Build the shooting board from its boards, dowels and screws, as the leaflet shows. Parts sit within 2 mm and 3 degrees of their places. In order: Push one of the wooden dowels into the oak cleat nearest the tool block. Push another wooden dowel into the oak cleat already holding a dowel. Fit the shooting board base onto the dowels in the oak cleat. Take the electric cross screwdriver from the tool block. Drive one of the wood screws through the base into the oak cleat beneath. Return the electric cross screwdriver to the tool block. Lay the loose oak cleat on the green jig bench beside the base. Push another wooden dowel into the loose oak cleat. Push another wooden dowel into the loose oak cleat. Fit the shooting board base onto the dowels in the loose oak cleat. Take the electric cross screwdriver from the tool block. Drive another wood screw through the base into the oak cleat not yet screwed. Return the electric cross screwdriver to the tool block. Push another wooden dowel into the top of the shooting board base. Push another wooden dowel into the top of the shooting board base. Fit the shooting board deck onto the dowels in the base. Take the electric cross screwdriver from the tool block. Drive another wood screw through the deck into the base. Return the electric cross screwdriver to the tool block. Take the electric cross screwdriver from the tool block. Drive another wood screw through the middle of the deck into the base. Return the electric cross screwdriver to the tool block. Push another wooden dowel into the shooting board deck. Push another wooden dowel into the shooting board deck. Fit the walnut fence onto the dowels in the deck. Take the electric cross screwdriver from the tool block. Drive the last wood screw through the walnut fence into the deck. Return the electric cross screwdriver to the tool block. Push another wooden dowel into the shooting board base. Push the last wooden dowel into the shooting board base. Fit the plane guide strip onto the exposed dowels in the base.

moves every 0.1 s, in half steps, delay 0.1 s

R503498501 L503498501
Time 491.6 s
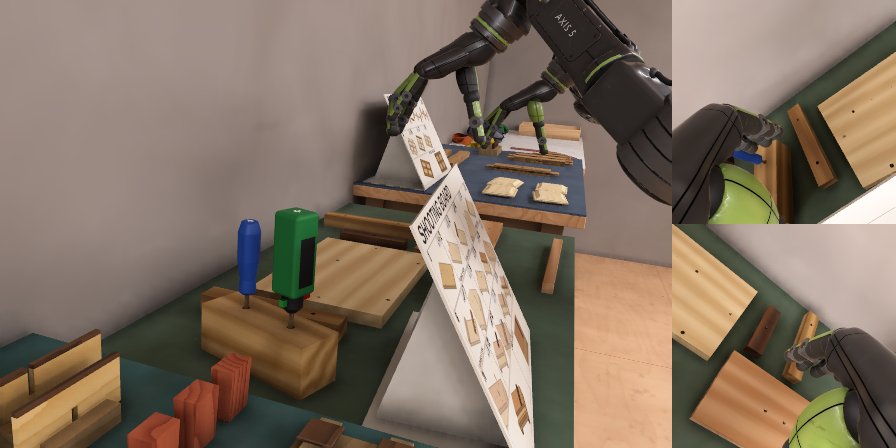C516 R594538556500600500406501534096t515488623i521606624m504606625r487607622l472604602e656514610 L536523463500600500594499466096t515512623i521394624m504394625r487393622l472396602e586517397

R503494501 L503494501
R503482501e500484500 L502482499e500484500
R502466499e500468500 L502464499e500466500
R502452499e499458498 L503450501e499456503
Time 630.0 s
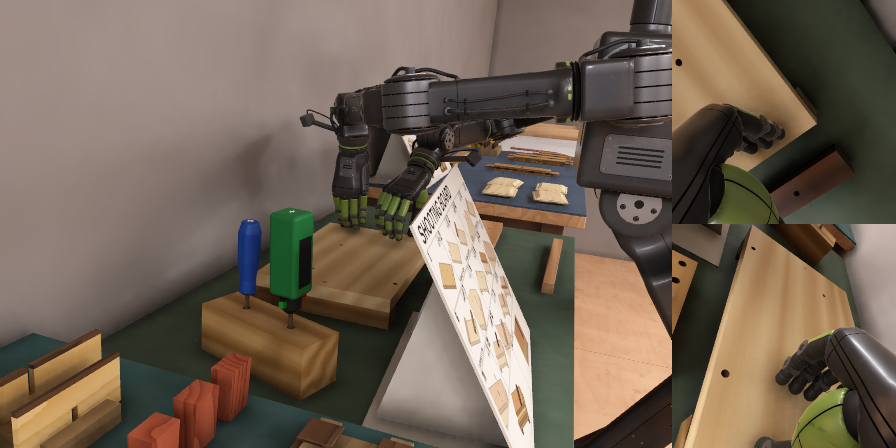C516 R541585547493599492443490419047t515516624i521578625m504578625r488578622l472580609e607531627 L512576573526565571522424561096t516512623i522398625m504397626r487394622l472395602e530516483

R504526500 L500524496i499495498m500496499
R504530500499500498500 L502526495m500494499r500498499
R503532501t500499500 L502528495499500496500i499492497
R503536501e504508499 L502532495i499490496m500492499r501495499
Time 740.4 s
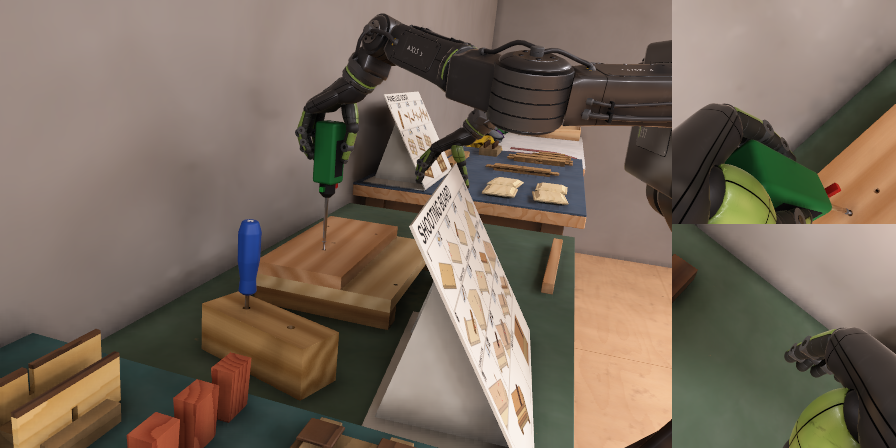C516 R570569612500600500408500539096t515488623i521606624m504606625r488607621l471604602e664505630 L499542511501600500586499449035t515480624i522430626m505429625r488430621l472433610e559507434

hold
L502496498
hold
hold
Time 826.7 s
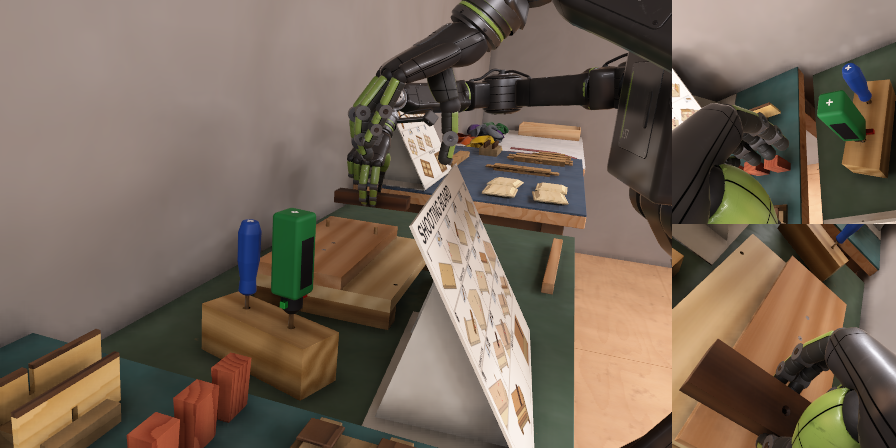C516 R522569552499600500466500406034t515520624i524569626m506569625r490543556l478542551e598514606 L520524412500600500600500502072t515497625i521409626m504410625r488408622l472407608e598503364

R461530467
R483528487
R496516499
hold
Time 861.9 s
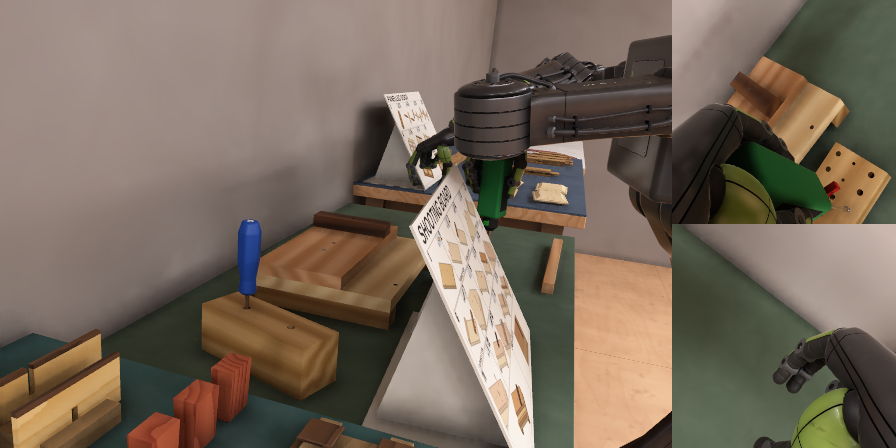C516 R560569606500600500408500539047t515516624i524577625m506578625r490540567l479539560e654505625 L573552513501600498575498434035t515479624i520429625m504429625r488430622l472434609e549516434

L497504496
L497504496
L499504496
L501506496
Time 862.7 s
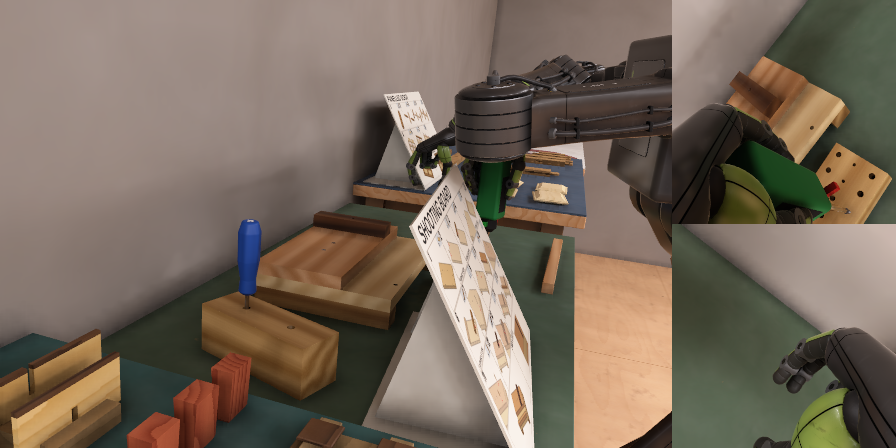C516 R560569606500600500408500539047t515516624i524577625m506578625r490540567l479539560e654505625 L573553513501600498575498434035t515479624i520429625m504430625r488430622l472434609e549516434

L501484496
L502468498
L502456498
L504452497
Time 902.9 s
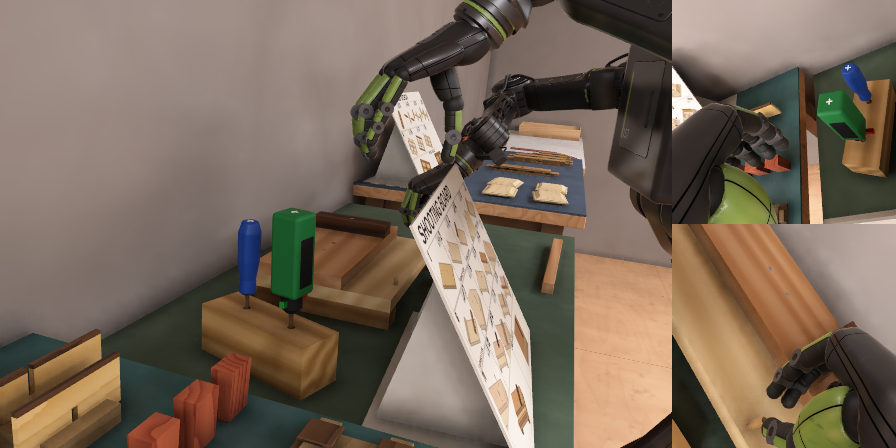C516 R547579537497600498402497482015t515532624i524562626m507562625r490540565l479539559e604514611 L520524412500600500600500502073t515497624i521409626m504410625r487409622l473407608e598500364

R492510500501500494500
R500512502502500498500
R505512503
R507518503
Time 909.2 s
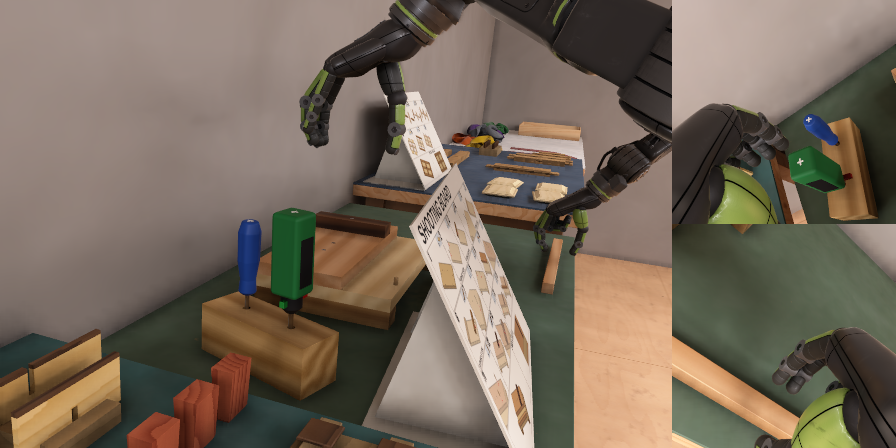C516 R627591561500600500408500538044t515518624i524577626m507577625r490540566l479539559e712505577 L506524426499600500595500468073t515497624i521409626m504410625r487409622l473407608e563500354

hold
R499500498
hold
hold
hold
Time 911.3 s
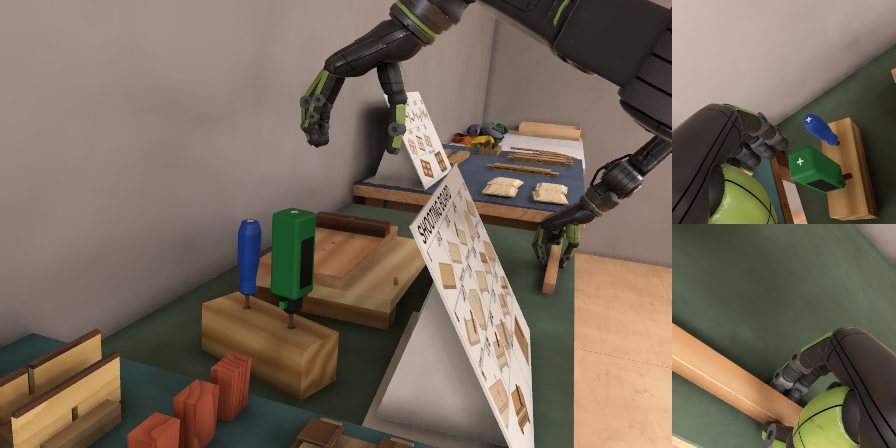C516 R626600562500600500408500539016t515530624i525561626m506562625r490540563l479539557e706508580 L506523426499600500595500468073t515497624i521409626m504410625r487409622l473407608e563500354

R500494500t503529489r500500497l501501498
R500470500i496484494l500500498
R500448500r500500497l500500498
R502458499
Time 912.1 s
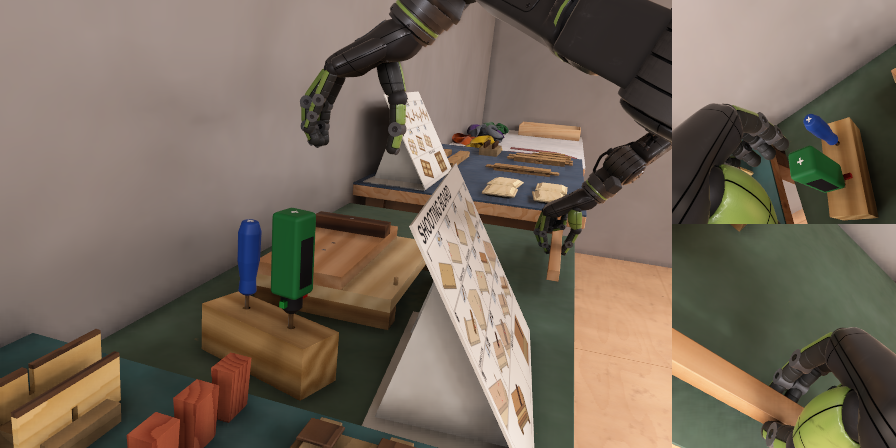C516 R626592562500600500408500539016t515530624i524561626m506562625r490541558l479541553e710506578 L506523426499600500595500468073t515497624i521409626m504410625r487409622l473407608e563500354

hold
R495490499
R485478497r500501499
R457468498
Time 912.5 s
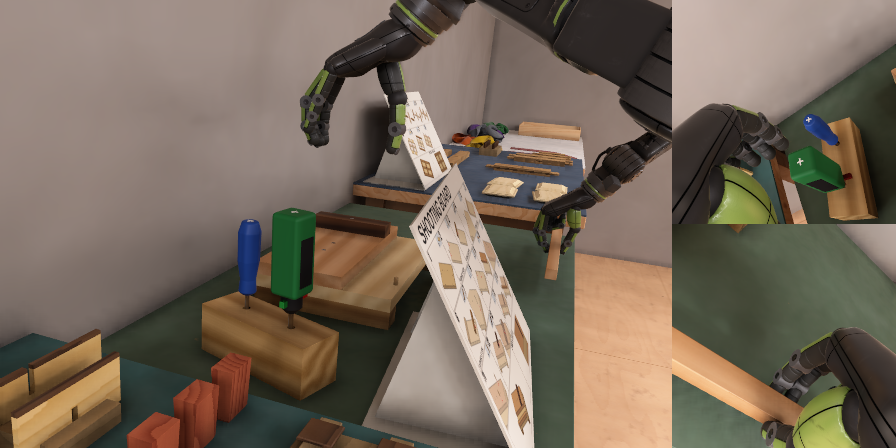C516 R625591562500600500408500539016t515530624i524561626m506562625r490542557l478541551e710506578 L506523426499600500595500468073t515497624i521409626m504410625r487409622l473407608e563500354

R421464495
R395462495498500501500e404514542
R388462494e390508537
R388460494e390502530
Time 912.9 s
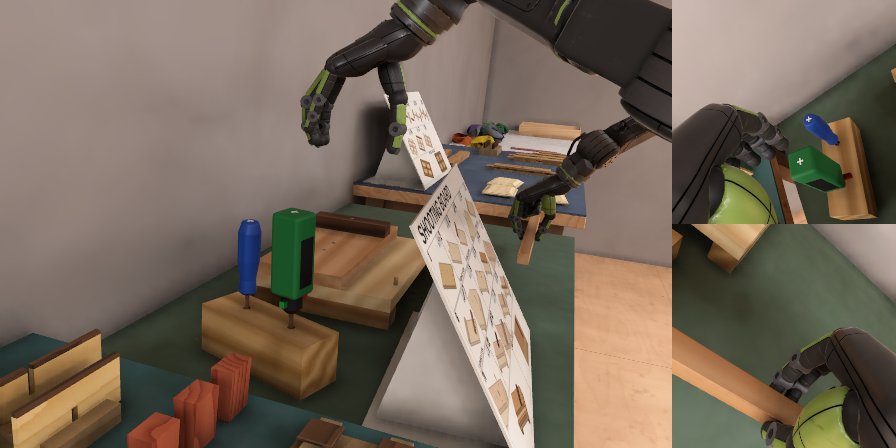C516 R607584561500600500408500539016t515530624i524561626m506562625r490542556l478541551e698508584 L506523426499600500595500469073t515497624i521409626m504410625r487409622l473407608e563500354

R390462486e387504520
R392464478499500503500e383498511
R397472463
R397478451499498503500
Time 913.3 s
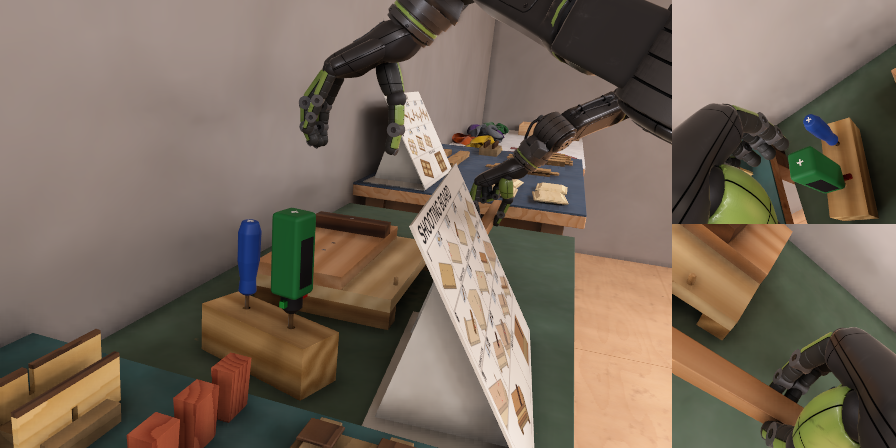C516 R581576556500600499408500538016t515530624i524561626m506562625r490542556l478541551e667509588 L506524426500600500595500469073t515497624i521409626m504410625r487409622l473407608e563500354

R400482445499498503500
R402484444499498503500e387502474
R402484444499500505500e392502466
R406484442499500505500e401500461
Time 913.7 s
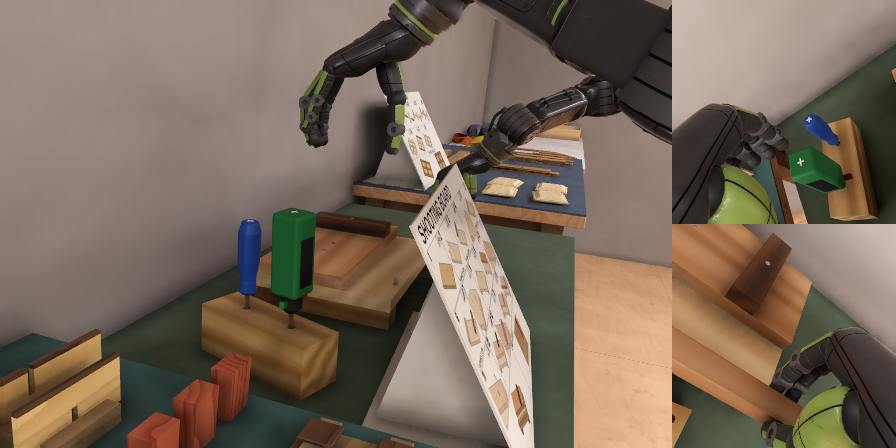C516 R561574545499600498407499537016t515530624i524561626m506562625r490542556l478541551e648509585 L506524426499600500595500469073t515497624i521409626m504410625r487409622l473407608e563500354

R408488438e403504453
R420494427499498503500e409506447
R444510408e417518442
R466522402499498503500e433528444
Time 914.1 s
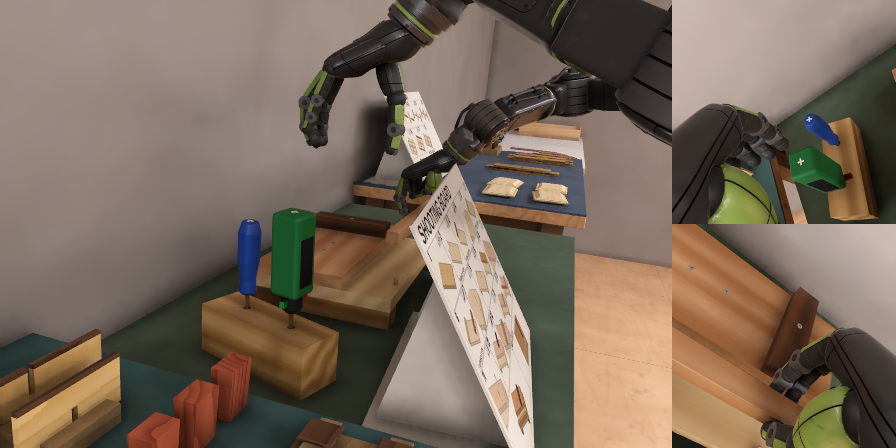C516 R542573530497600497407498537016t515530624i524561626m506562625r490542556l478541551e627510575 L506524426500600500595500469073t515497624i521409626m504410625r487409622l473407608e564500354

R479526405e443528446
R487526431499500503500e458522455
R496528461499500503500
R499520487
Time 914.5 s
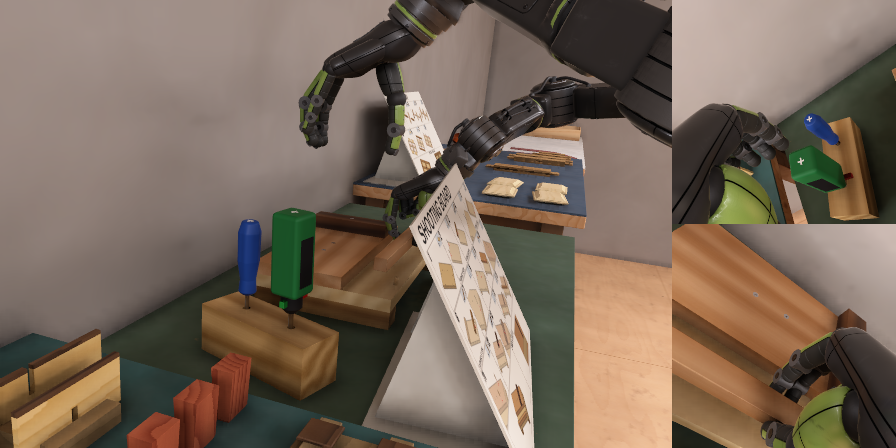C516 R538580512496600497407497536016t515530624i524561626m506562625r490542556l478541551e613516562 L506524426500600500595500469073t515497624i521409626m504410625r487409622l473407608e563500354

hold
R503500501
hold
hold
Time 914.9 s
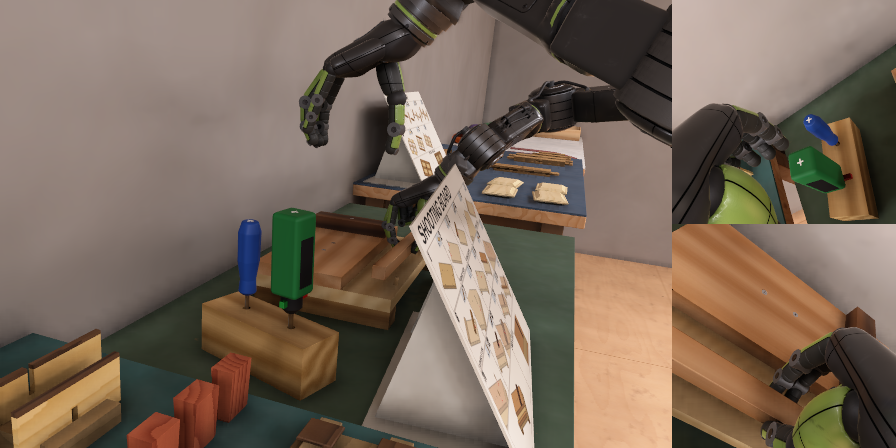C516 R537581512496600496407497536016t515530624i524561626m506562625r490542556l478541551e613517562 L506524426499600500595500468073t515497624i521409626m504410625r487409622l473407608e563500354

R503496501
hold
R504494502
hold
hold
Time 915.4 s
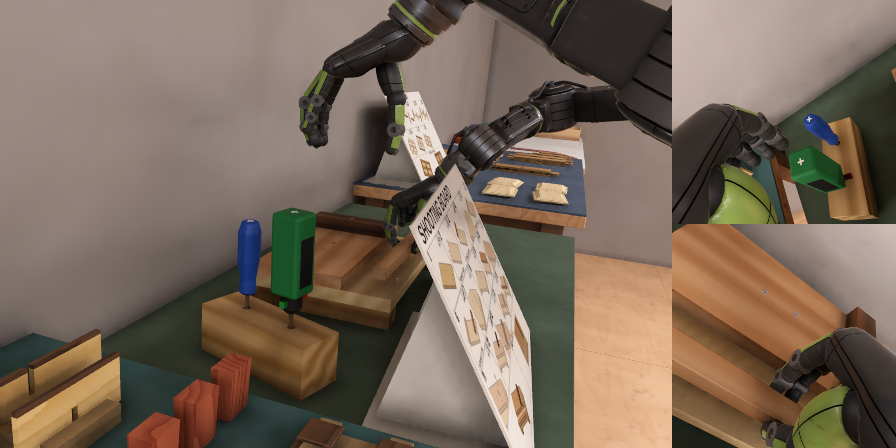C516 R538581512496600496407497536016t515530624i524561626m506562625r490542556l478541551e613517562 L506524426500600500595500469073t515497624i521409626m504410625r487409622l473407608e563500354

hold
R508498498497498499500
R514500496496496498500
R518504494496496498500
R516508495496498498500
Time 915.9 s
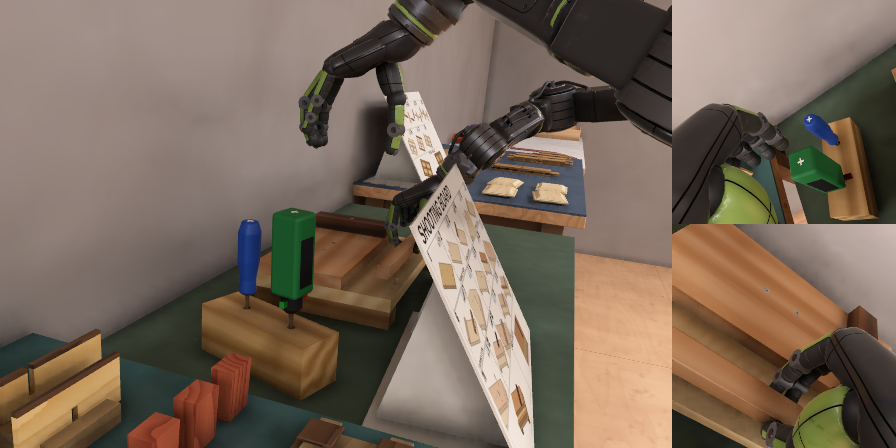C516 R539581511497600495406499535016t515530624i524561626m506562625r490542556l478541551e614517563 L506524426500600500595500468073t515497624i521409626m504410625r487409622l473407608e563500354

R513506502
R508504509499500498500
R505504509
R503504505
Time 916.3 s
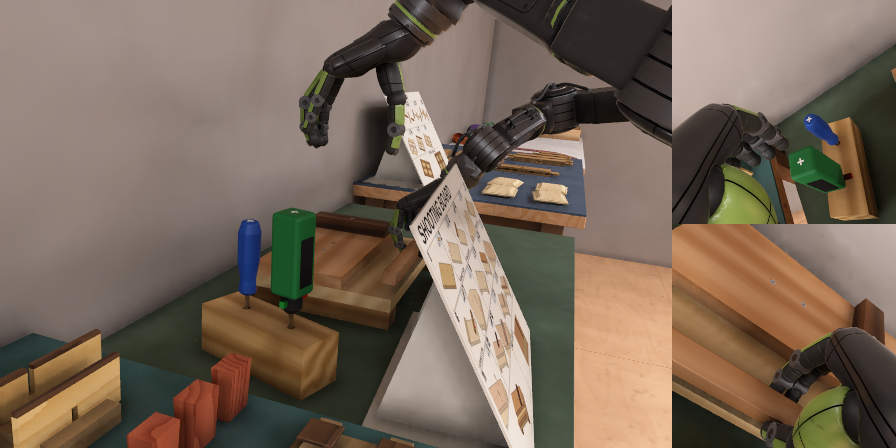C516 R541583511498600493406500534016t515530624i524561626m506562625r490542556l478541551e615518564 L506524426500600500595500468073t515497624i521409626m504410625r487409622l473407608e563500354

R504502502
R503502501
R502500499
R501500497
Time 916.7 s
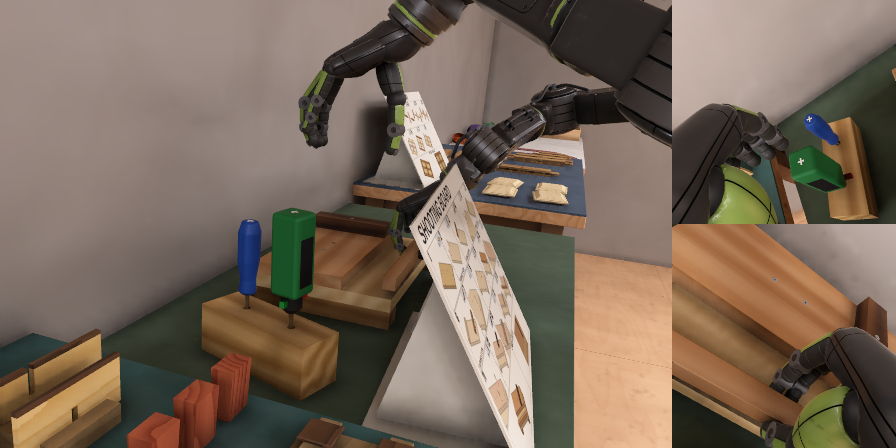C516 R541584511498600493406501534016t515530624i524561626m506561625r490542556l478541551e615519564 L506524426500600500595500469073t515497624i521409626m504410625r487409622l473407608e563500354

hold
R500498496
R500496496
R500496493
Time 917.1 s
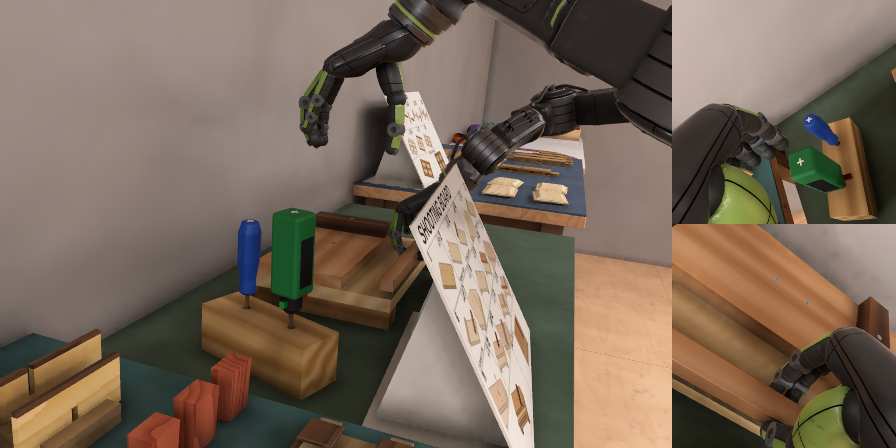C516 R540584511499600494406501534016t515530624i524561626m506561624r490542556l478541551e615519563 L506524426500600500595500468073t515497624i521409626m504410625r487409622l473407608e563500354

hold
R501496490
R500496488
hold
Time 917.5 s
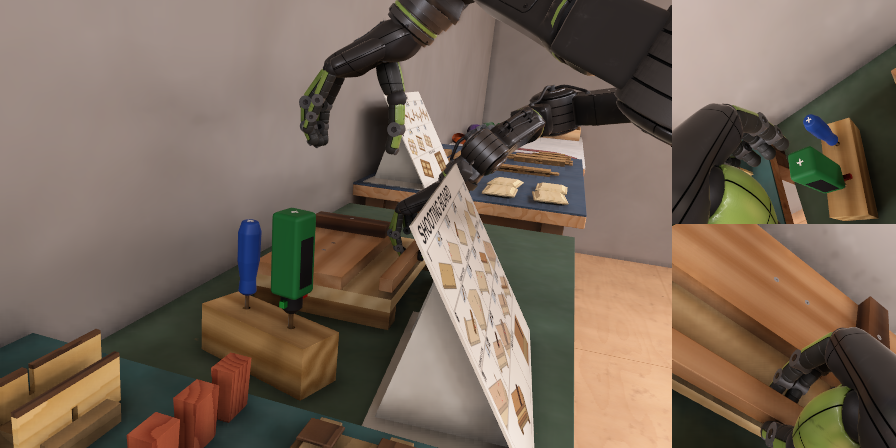C516 R540584511499600494406501535016t515530624i524561626m506561624r490542556l478541551e614519563 L506524426500600500595500468073t515497624i521409626m504410625r487409622l473407608e563500354

R501498495
R504498500
R501498502
R500500500
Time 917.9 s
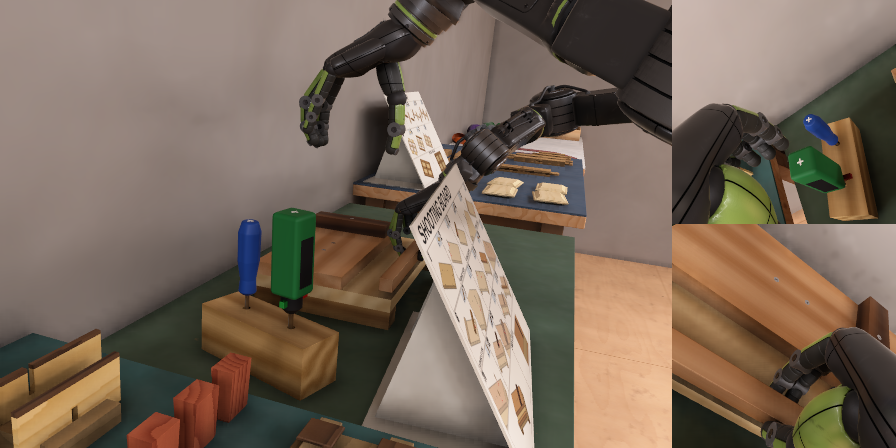C516 R540584511498600494406501534016t515530624i524561626m506561624r490542556l478541551e615520563 L506524426500600500595500469073t515497624i521409626m504410625r487409622l473407608e564500354

hold
R503500498
R506502499e496494498
R508502498e496494498
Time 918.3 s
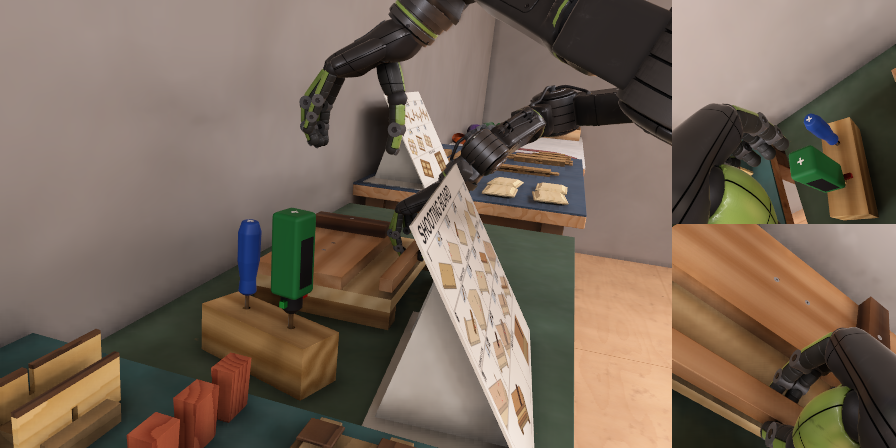C516 R540584511498600493406501534016t515530624i524561626m506561624r490542556l478541551e615519563 L506524426500600500595500469073t515497624i521409626m504410625r487409622l473407608e563500354

R505502497e499502498
R503504498
R503508498
R503512498
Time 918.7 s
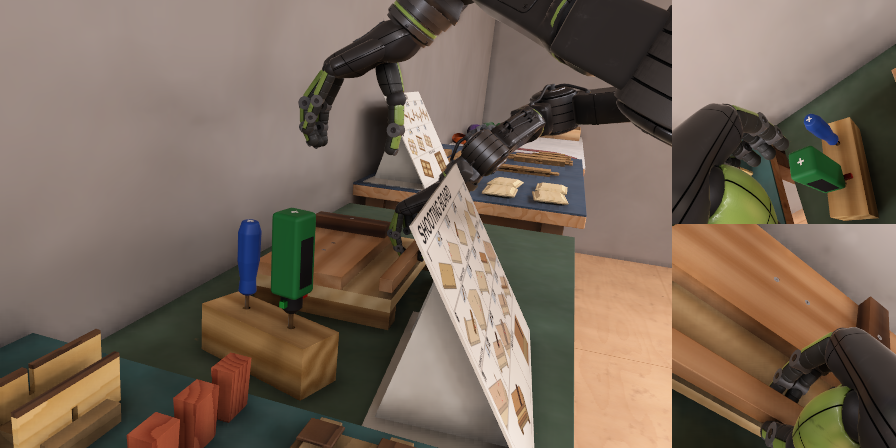C516 R541585511498600493406500534016t515530624i524561626m506561624r490542556l478541551e615519563 L506524426500600500595500468073t515497624i521409626m504410625r487409622l473407608e563500354

R503512498
Rt504529489i497483494m500489496r500501500
R504500500
R504492500
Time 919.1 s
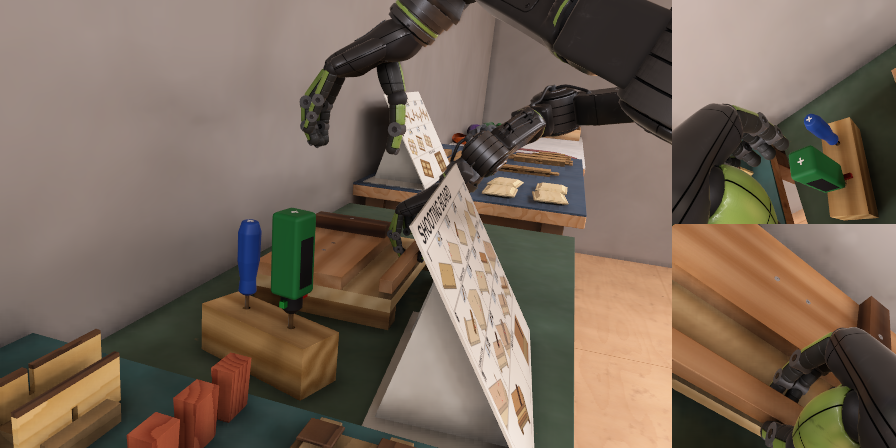C516 R540585511498600493406500534016t515530624i523561626m506561624r490542556l478541551e615519563 L506523426499600500595500469073t515497624i521409626m504410625r487409622l473407608e563500354

R503490498
hold
hold
R502494499t502522492i498486495m499491496
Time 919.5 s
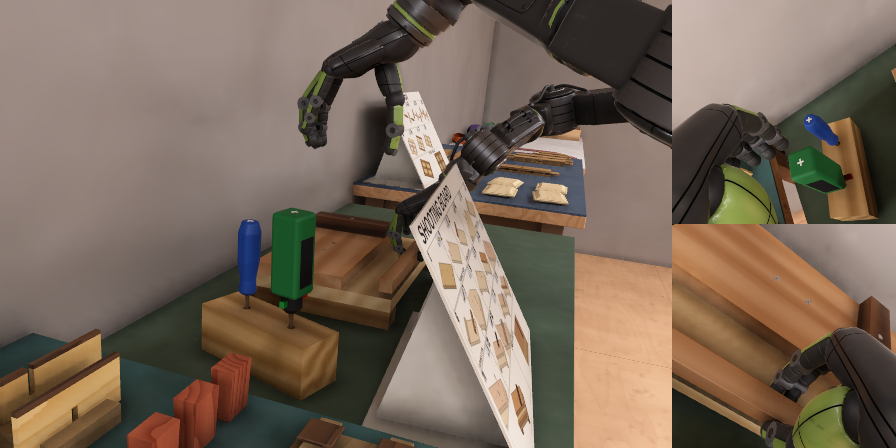C516 R541585511499600493406501534016t515531624i523562626m507562625r490543556l478541551e615519563 L506524426500600500595500468073t515497624i521409626m504410625r487409622l473407608e564500354

R502496499t501507498i500495499m500497499
Rt500499500i500501500m500501500
Rt500497500i500503500m500503500
Rt500496500i499505500m500505500
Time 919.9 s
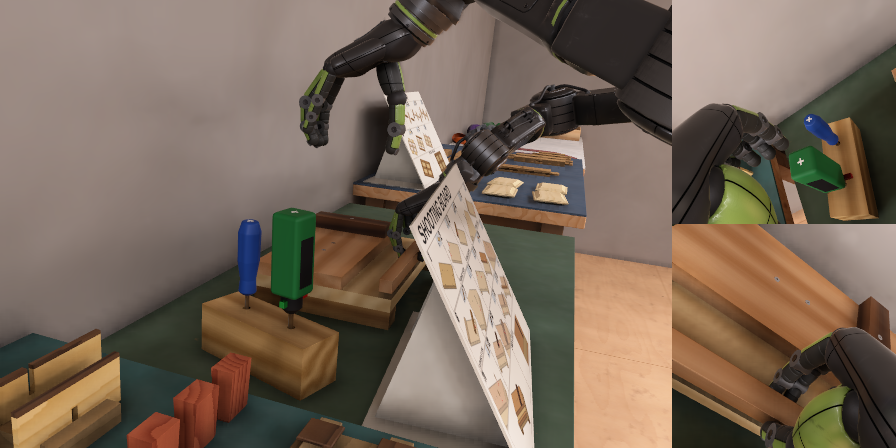C516 R541584511498600493406501534019t515529625i524563627m507563625r490543556l478541551e615519563 L506524426499600500595500468073t515497624i521409626m504410625r487409622l473407608e564500354

R503496501t500487500i500515499m500514500r500498503l500500503
R504488502t500490500i500512499m500510500r500497504l500499503
R504474502t500494500i501507499r500498507l501498506
R504460502l500499503
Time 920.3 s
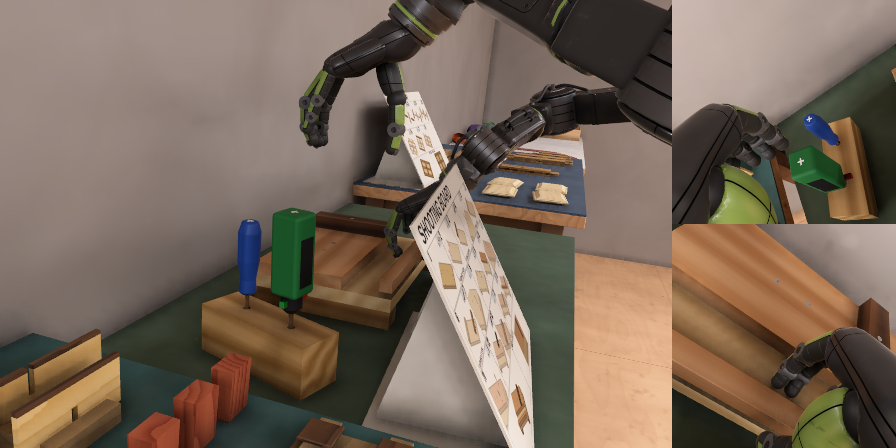C516 R541583510498600493406501534043t515518625i523576626m507575625r490541560l478541554e615518563 L506524426500600500595500468073t515497624i521409626m504410625r487409622l473407608e563500354

R503454501i500499500r500500504e498472504
R503468501t500501500i500499500l500500502e496478500
Rr500500502
hold
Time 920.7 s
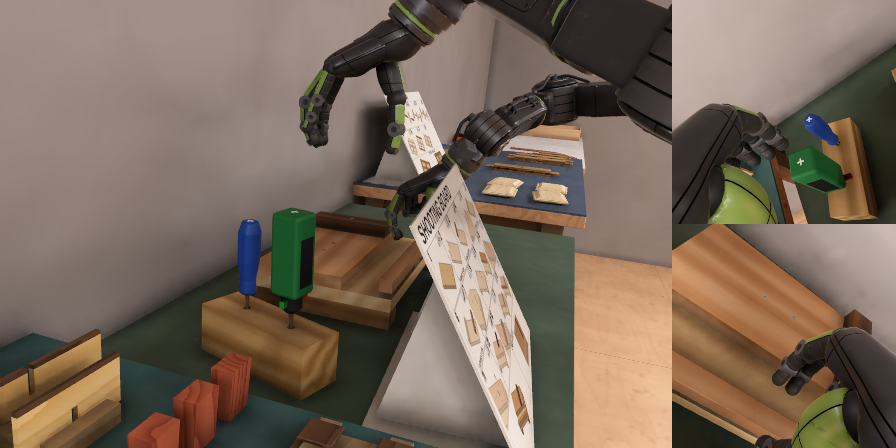C516 R541576510498600493406501534042t515518625i524576625m507575625r490540565l478540557e615514564 L506524426500600500595500468073t515497624i521409626m504410625r487409622l473407608e563500354

Rl500500501
R502496499t500505500i500495500m500495500l501499502
R503488489501492502500
R501480474502480503500t500505500i500495500m500495500
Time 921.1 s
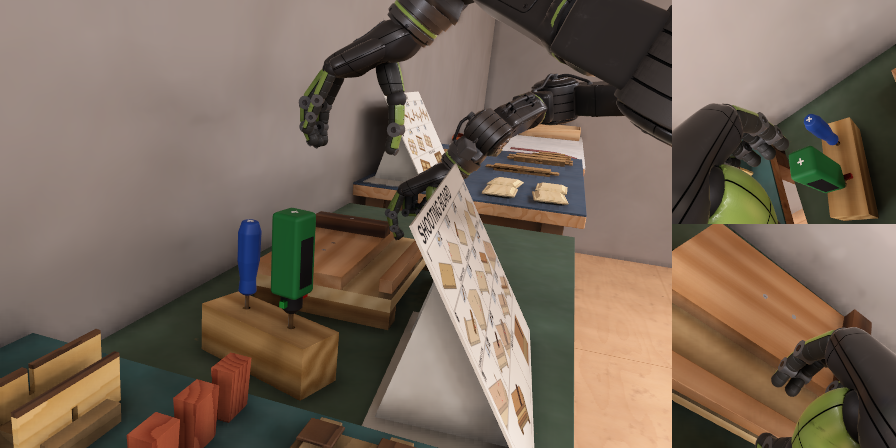C516 R541575510498600494405500532035t515522625i524572625m507571625r490540566l479539560e614514564 L506524426500600500595500468073t515497624i521409626m504410625r487409622l473407608e563500354

R499490443503458505500t500505500i500495500m500495500
R492504415502438508500t500505500i500495500m500496500e481500479
R475512410503426510500t501506498i500497499m499497499l500500499e473500470
R460512424504426511500t502521493i499490497m499490496r500500498l500501498e470496464
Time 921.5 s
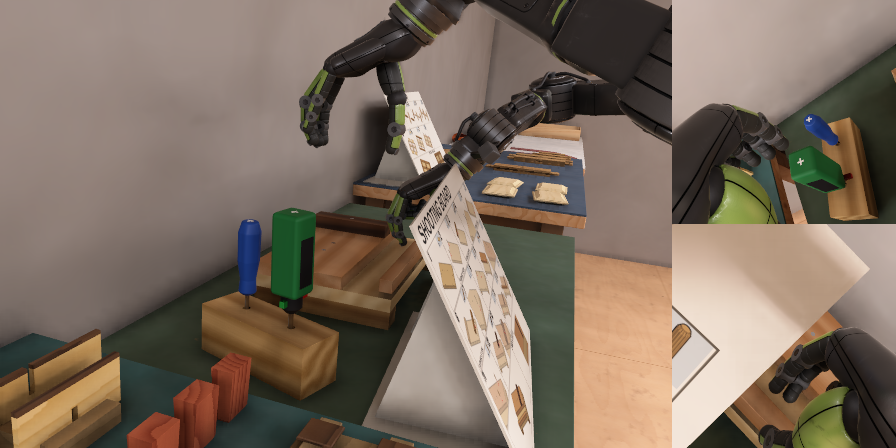C516 R538575494495600495401495491023t515528624i524566625m506566625r490540566l479539560e610513560 L506524426499600500595500469073t515497624i521409626m504410625r487409622l473407608e563500354

R451510441503434510500t500507498i500496499m500497499r499500500l500500499
R451506457502448508500t501513496i499493498m500494498r500500498l500501498
R464510475500466507500t499488504i501505502m500505503r500500501l500500501
R481514488499480505500m500505502
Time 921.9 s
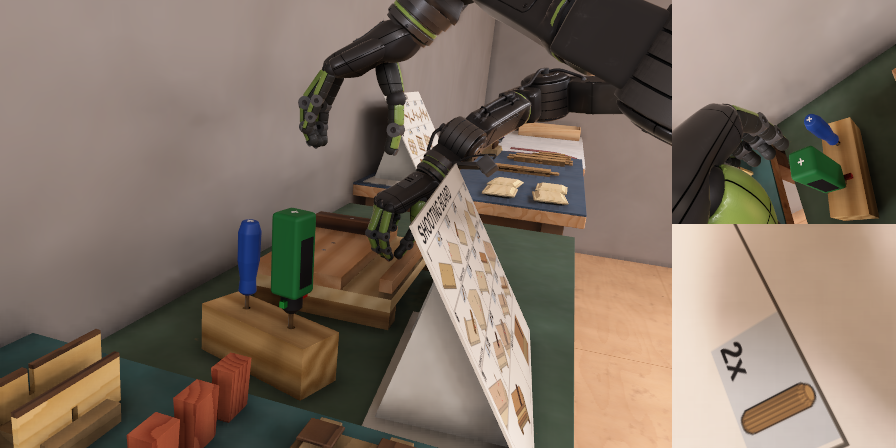C516 R528578484492599494412490454006t516540621i523560624m506561623r490540564l479539558e605512552 L506524426500600500595500469073t515497624i521409626m504410625r487409622l473407608e563500354

R495516499
R501516502
R506520503502500499500
R506526503
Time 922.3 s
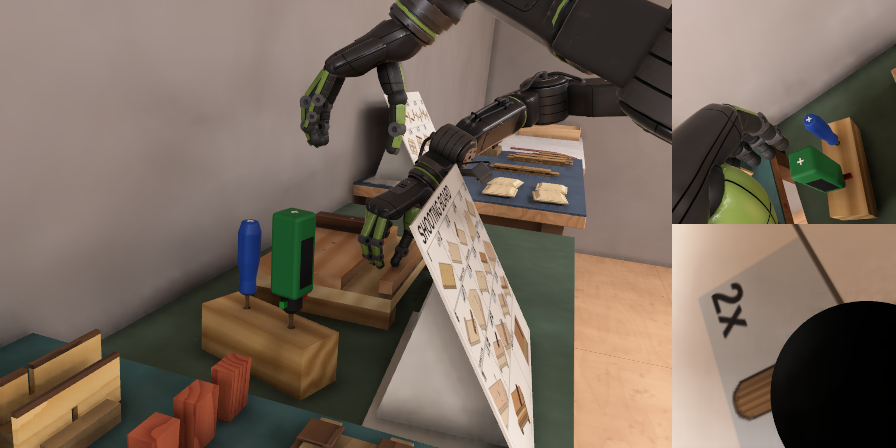C516 R527580483491599493414489451020t515530624i524565625m506566625r490540566l479539559e604513551 L506523426499600500595501468073t515497624i521409626m504410625r487409622l473407608e563500354

R505532504t499496501
R505536504501502497500t500495501
R506538506t499494502
R506540506
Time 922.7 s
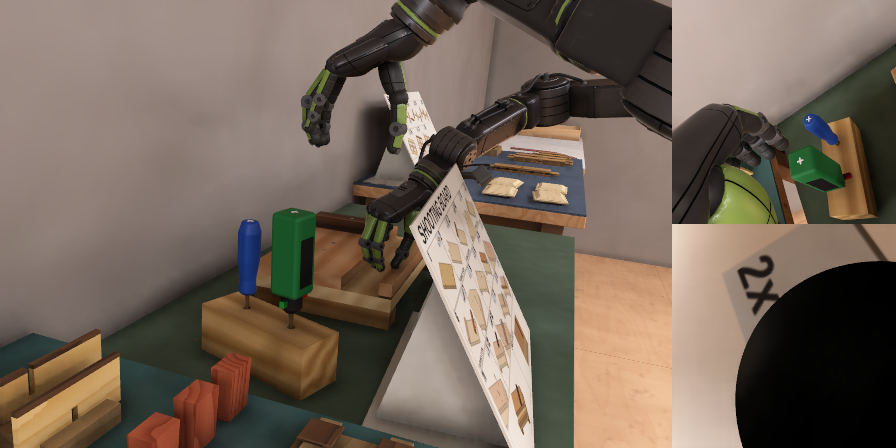C516 R527581483492599494414489451019t515531623i524565625m506566625r490540566l479539559e604514551 L507523426499600500595501468073t515497624i521409626m504410625r487409622l473407608e563500354

Rt500492502
R503538505t500491503
R503538505t500490503
Rt500490503
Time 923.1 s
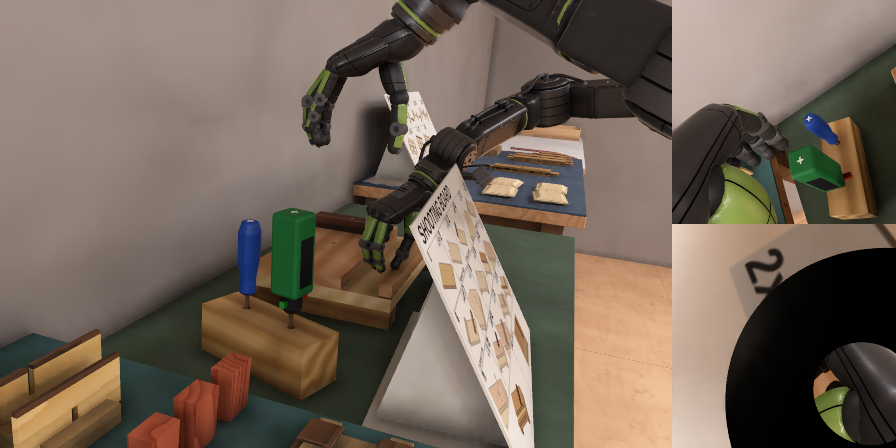C516 R527581483492599494414490450019t514531623i524565625m506566625r490540566l479539559e604514550 L507523426499600500595501468073t515497624i521409626m504410625r487409622l473407608e563500354

Rt501489503
Rt501488503
R504536507
R505520504t501487503e500504500
R506498510t501487503
R516468535t501486503
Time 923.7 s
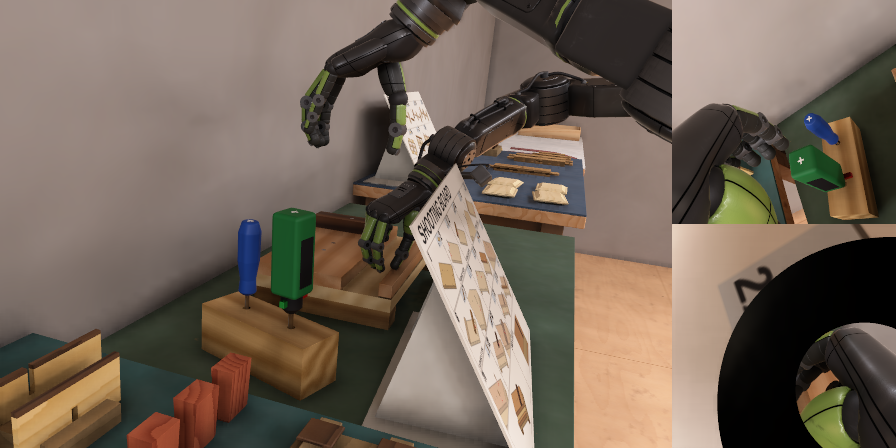C516 R527581483493600494414491450022t515528625i524565625m506566625r490540566l479539559e603513550 L506524426500600500595500469073t515497624i521409626m504410625r487409622l473407608e563501354

R528440567499500503500
R538440589t500503499
R544462602t500509498e559470570
R543492605e562484563
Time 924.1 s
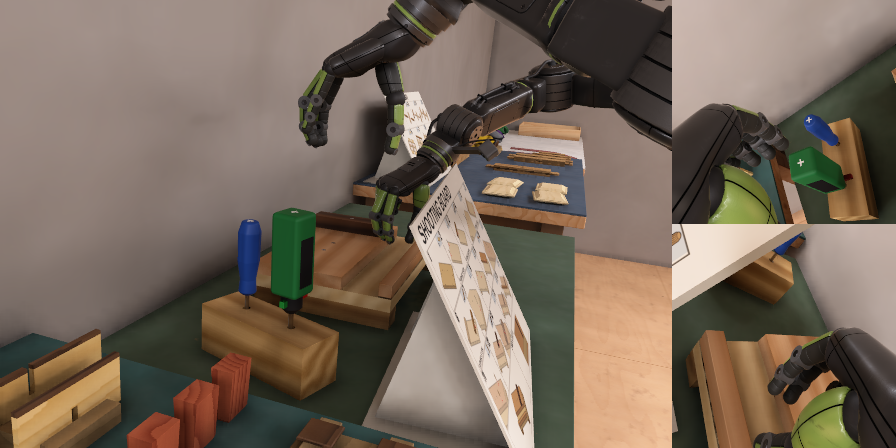C516 R532571498491599494414490450030t516521626i524565625m506566625r490540566l479539559e611507561 L506523426499600500595500468073t515497624i521409626m504410625r487409622l473407608e563501354

R541514606t499505499e563498556
R541526606
R539526602
R537524590
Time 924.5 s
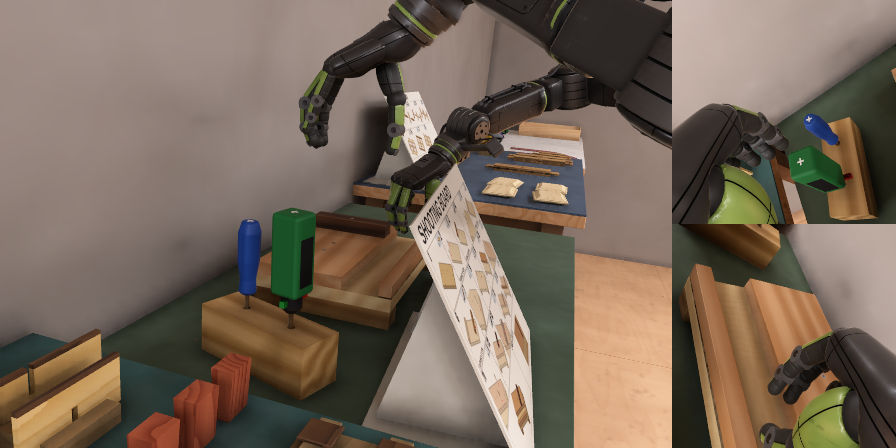C516 R542575523491599494414489450023t515528625i524565625m506566625r490540566l479539559e629507576 L506524426500600500595500468073t515497624i521409626m504410625r487409622l473407608e563501354

R530522575
R521520548
R511520523
R505518509
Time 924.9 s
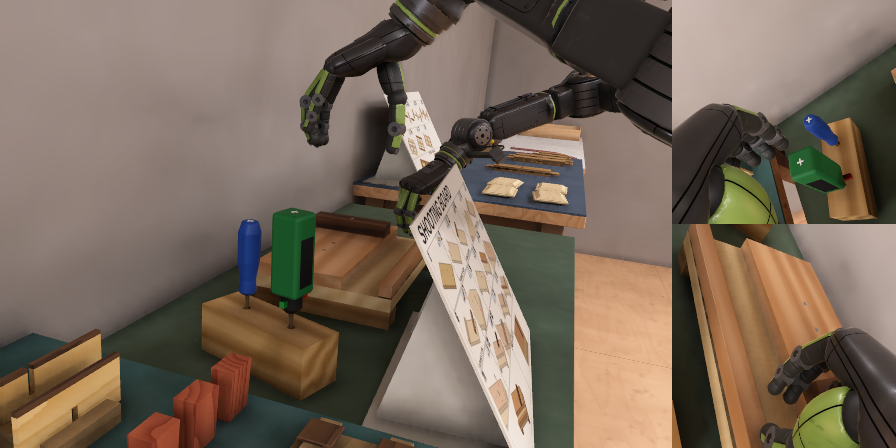C516 R546580534491599494414489450023t515528625i524565625m506566625r490540566l479539559e636511580 L506523426499600500595500468073t515497624i521409626m504410625r487409622l473407608e563501354

R505518504e496504498
R506524503
R505530501499500498500
R505536501
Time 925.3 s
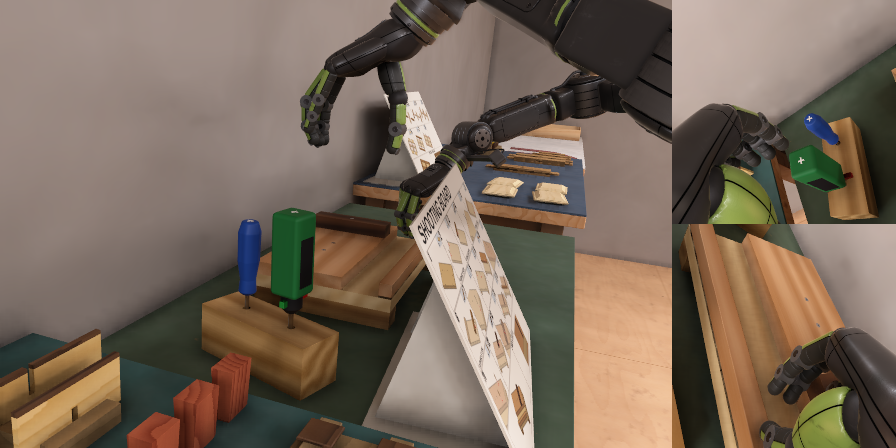C516 R546581535491599494414489451022t516529624i524565625m506566625r490540566l479539559e636511580 L506523426499600500595500469073t515497624i521409626m504410625r487409622l473407608e563500354

R507542500501500497500
R507544500t498498501
R507546500t498497501
hold
